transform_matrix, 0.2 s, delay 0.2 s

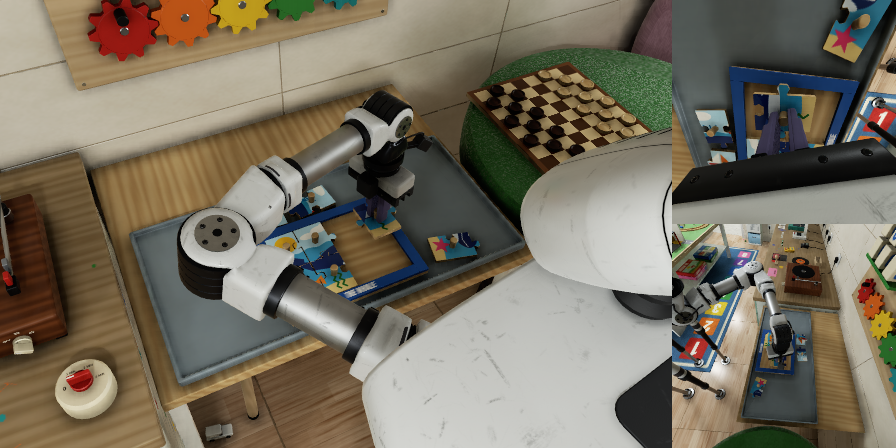R 656 -159 803, 0 0 -100, -98 -20 0, 12. Base. Camera 94 321 1635, 53 -37 -76, -55 -83 2
matrix: 0.200 -0.980 -0.002 0.656 -0.980 -0.200 -0.003 -0.159 0.003 0.002 -1.000 0.803; gripper: 0.012
base: 0.000 0.000 0.000

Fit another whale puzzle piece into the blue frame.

matrix: 0.145 -0.989 -0.012 0.613 -0.989 -0.145 -0.002 -0.099 0.000 0.013 -1.000 0.791; gripper: 0.000
